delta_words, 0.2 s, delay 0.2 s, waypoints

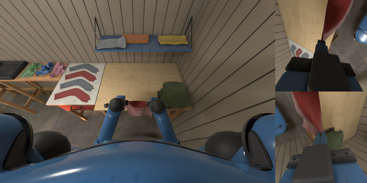R 110 660 307, 0 87 50, 0 -50 87, 4. L -109 638 308, 0 87 50, 0 50 -87, 3. Base. Head 0 58. Camera 859, 0 85 53, 100 0 0

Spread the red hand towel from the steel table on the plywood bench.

R left 1 tipaway 0 close 2 L left 1 tipaway 0 close 2 B500500500 E503499
